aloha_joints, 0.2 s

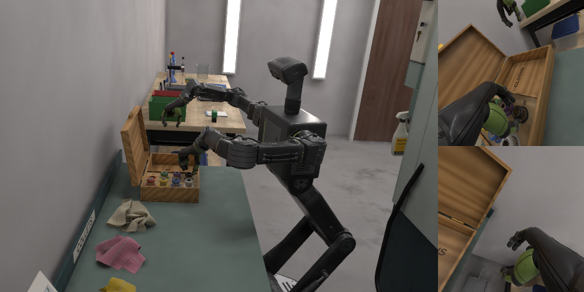R joints 95 90 -78 114 -111 81 -132, 427 -469 188, 1 1 -100, 90 -43 0, 46, tips 15 16 124, 23 77 126, 6 77 125, -10 41 66, -22 39 59. L joints 97 19 -99 109 -113 48 -137, 418 -96 104, 5 -6 -100, -51 85 -7, 36, tips 15 -22 124, 23 -73 126, 7 -72 125, -10 -41 63, -22 -40 58. Torso joints 397. Base. Camera 797 1400 792, -30 -89 -35, -95 30 7
[1.697, 0.334, -1.720, 1.910, -1.969, 0.843, -2.400, 0.37, 0.015, -0.022, 0.124, 0.023, -0.073, 0.126, 0.007, -0.072, 0.125, -0.010, -0.041, 0.063, -0.022, -0.040, 0.058, 1.659, 1.570, -1.355, 1.984, -1.930, 1.409, -2.297, 0.47, 0.015, 0.016, 0.124, 0.023, 0.077, 0.126, 0.006, 0.077, 0.125, -0.010, 0.041, 0.066, -0.022, 0.039, 0.059, 0.397, 0.000, 0.000, 0.000]

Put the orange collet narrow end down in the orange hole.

[1.719, 0.335, -1.704, 1.909, -1.931, 0.856, -2.413, 0.37, 0.015, -0.021, 0.124, 0.023, -0.073, 0.126, 0.007, -0.072, 0.125, -0.010, -0.041, 0.065, -0.021, -0.039, 0.059, 1.659, 1.570, -1.355, 1.984, -1.930, 1.409, -2.298, 0.48, 0.015, 0.016, 0.124, 0.023, 0.077, 0.126, 0.006, 0.077, 0.125, -0.010, 0.041, 0.066, -0.021, 0.039, 0.059, 0.397, 0.000, 0.000, 0.000]
